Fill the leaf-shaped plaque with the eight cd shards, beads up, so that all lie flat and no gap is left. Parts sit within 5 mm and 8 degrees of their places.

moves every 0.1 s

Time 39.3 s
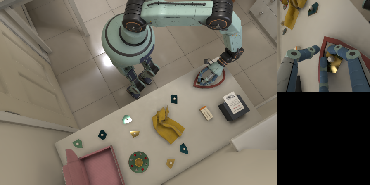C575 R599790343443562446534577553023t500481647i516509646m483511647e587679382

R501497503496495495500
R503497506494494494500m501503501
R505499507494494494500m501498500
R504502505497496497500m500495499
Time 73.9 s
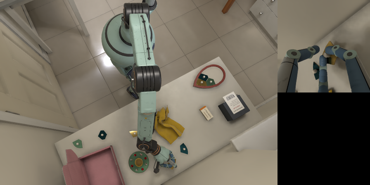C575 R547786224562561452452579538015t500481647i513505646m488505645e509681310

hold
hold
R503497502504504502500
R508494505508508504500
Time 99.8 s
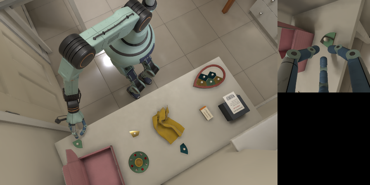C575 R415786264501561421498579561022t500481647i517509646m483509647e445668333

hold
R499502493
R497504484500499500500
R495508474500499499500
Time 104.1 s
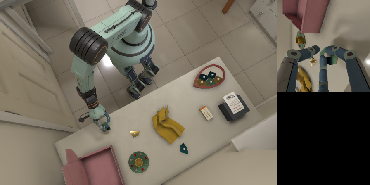C575 R456781276530569434494571571015t500481647i513506646m488506646e460655332

R555496526504489494500
R555496527505488495500
R555496526505487496500
R556497526504487496500
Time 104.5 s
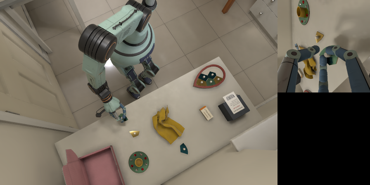C575 R480779287545570444487567573015t500481647i513506646m488506646e469650331

R556497526504486496500
R555497525504485497500
R556497525504483497500
R555497525503482498500
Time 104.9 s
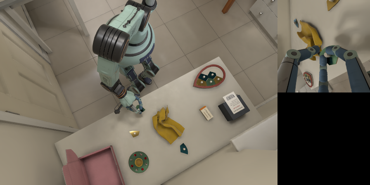C575 R505778299558571460473563573015t500481647i513506646m488506646e481647329

R555497525502482498500
R555497524501481499500
R556498524501479499500
R556498524500478499500
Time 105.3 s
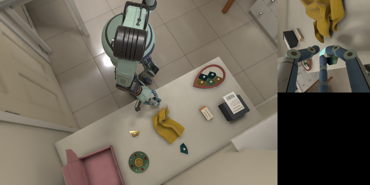C575 R529776311568571480454562564015t500481647i513506646m488506646e497646329

R555498524499478499500
R555498524498477498500
R556498524497476498500
R557498524496476498500
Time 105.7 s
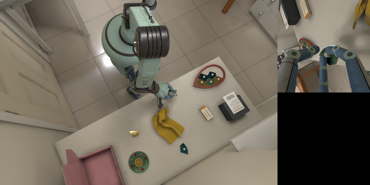C575 R553775322572569502437564543015t500481647i513506646m488506646e514645331

R557499524495476497500
R557500524494476497500
R556500524494477496500
R556500524494478495500
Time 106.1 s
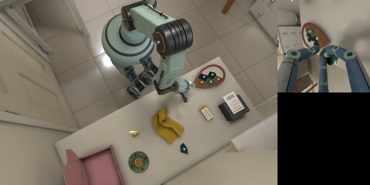C575 R578775334570568522429569513015t500481647i513506646m488506646e532647336

R557501524494478495500
R557502524494479494500
R557503524493480493500
R557504524493480493500
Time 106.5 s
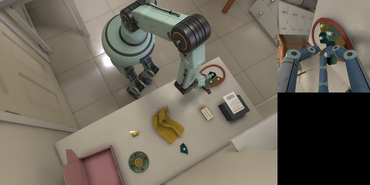C575 R599776344566565537434574487015t500481647i513506646m488506646e548651342

R556506524493481493500
R553510523494483493500
R547513521495485493500
R534514515497490495500
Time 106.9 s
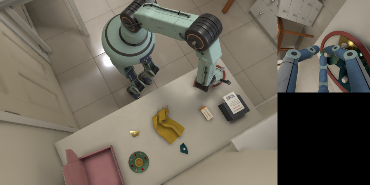C575 R625780357560563550450578461015t500481647i513506646m488506646e561660348

R521514508498495497500
R511511504499497498500
R505507502
R502503500
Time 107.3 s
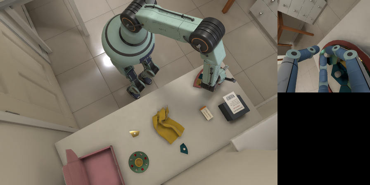C575 R631785359559562552455578457015t500481647i513506646m488506646e566666348

hold
hold
hold
R501503501
R501506503500501500500
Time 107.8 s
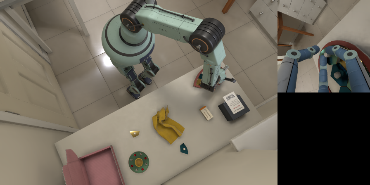C575 R631786360559562552455578457015t500481647i513506646m488506646e566667348

R501507503
R500506502
R500505500
R500505500
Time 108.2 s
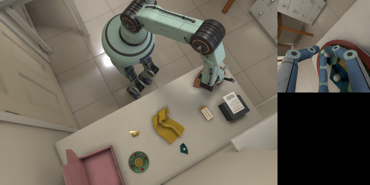C575 R631788360559562551455578457015t500481647i513506646m488506646e567669348

R500505500
R500504500
R501502499500501500500
R502501498500503500500
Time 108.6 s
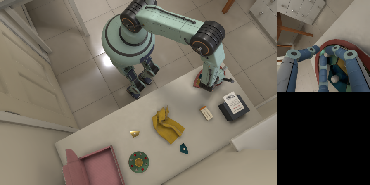C575 R631790360559562551455578458015t500481647i513506646m488506646e568670348

hold
R500500500
hold
hold
Ri503502500m497502500
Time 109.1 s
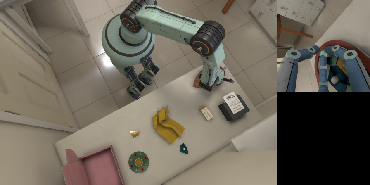C575 R632790360560562550454578459015t500481647i513506646m488506646e568670348

hold
Ri503502500m497502500
Ri503502499m497502499
Ri503502500m497502500
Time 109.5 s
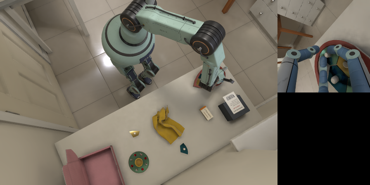C575 R632790360560562550454578459021t500481647i516508645m484508645e568670348

Ri501501501m499502501
hold
hold
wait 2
R498496500499499500500
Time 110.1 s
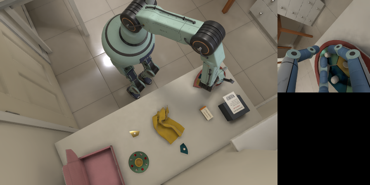C575 R632790360560562550454578458023t500481647i517509646m483510646e568670348

R495490499498496499500
R486484493494488495500
R476481485490480491500
R470482476486473489500i500501500
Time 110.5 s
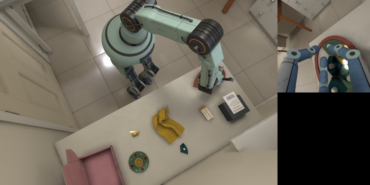C575 R624783356555563555472576441022t500481647i517509646m483510646e563665346

R467486469484469489500
R467489464484468490500
R468492460484467491500
R469494458484466493500
